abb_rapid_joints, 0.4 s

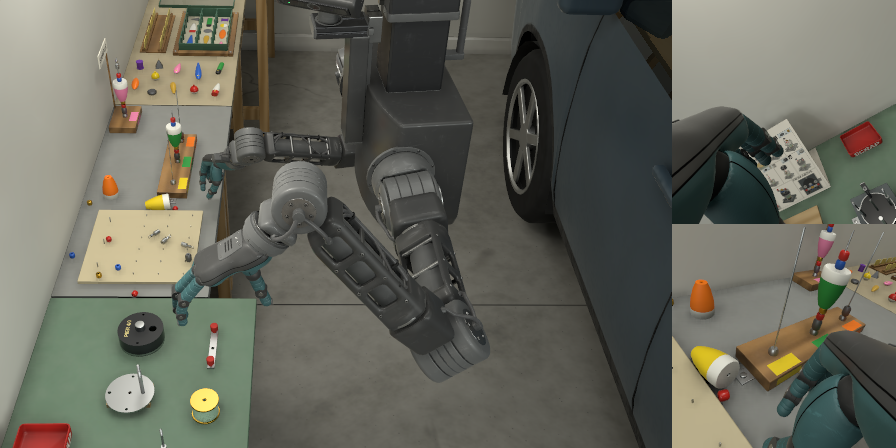R joints -21 18 0 129 -16 -81 83, 414 -349 70, 31 13 -94, 39 -92 0, 11, tips 15 28 124, 15 65 126, 7 44 74, -10 40 66. L joints -9 85 60 104 90 -104 10, 382 529 551, 0 0 -100, -100 0 0, 96, tips 15 12 123, 21 -106 124, 4 -106 125, -13 -107 122. Torso joints 454. Base. Camera 375 1339 1389, -14 -75 -65, -99 15 4
T_ROB_R: MoveAbsJ [-20.7,17.8,-0.4,128.8,-15.7,-81.0,83.0], vmax, fine, tool0;
T_ROB_R: g_MoveTo 11.4;
T_ROB_R: Set_thumb [15.0,28.1,124.4];
T_ROB_R: Set_index [15.2,65.3,125.7];
T_ROB_R: Set_middle [6.6,43.8,74.3];
T_ROB_R: Set_ring [-9.8,40.3,65.8];
T_ROB_L: MoveAbsJ [-9.5,85.1,59.9,104.1,89.9,-103.7,10.1], vmax, fine, tool0;
T_ROB_L: g_MoveTo 96.0;
T_ROB_L: Set_thumb [15.0,12.0,123.1];
T_ROB_L: Set_index [21.1,-105.6,124.2];
T_ROB_L: Set_middle [4.0,-106.2,125.3];
T_ROB_L: Set_ring [-12.6,-106.9,121.5];
Set_torso [454.5];
Set_base [0.0,0.0,0.0];

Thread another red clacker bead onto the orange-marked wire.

T_ROB_R: MoveAbsJ [-17.5,12.9,-17.6,129.4,-29.8,-88.8,90.4], vmax, fine, tool0;
T_ROB_R: g_MoveTo 11.5;
T_ROB_R: Set_thumb [14.9,27.8,124.4];
T_ROB_R: Set_index [15.1,65.1,125.7];
T_ROB_R: Set_middle [6.6,43.9,74.4];
T_ROB_R: Set_ring [-9.8,40.4,65.8];
T_ROB_L: MoveAbsJ [-9.5,85.2,59.9,104.0,90.0,-103.7,10.2], vmax, fine, tool0;
